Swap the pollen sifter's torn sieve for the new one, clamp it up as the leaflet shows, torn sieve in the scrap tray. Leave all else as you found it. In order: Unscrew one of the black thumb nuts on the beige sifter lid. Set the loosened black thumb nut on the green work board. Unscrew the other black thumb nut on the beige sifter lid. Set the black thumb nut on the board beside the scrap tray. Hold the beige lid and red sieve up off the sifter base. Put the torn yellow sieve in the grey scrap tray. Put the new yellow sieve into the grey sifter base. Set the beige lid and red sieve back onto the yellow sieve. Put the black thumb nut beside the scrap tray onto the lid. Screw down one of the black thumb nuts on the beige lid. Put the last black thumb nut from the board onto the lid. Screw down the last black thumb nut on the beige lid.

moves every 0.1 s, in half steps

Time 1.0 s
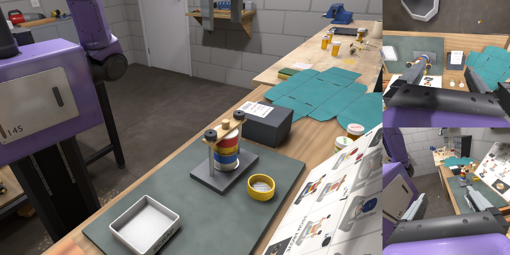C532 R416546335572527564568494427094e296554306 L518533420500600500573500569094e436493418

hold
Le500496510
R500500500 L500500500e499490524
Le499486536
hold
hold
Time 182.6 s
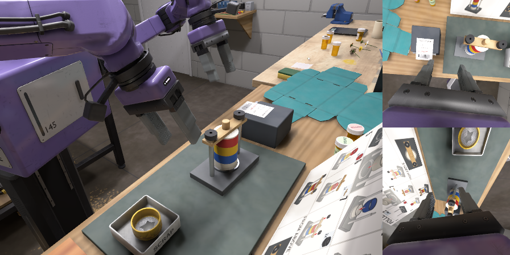C532 R492566345540591505419533548059e398511299 L518563412532591476432505427060e479539502

hold
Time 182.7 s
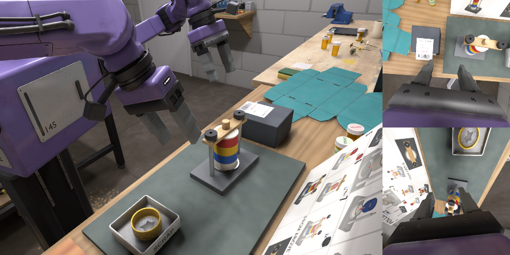C532 R492566345540591505419533548059e398511299 L518563412532591476432505427060e479539502

done
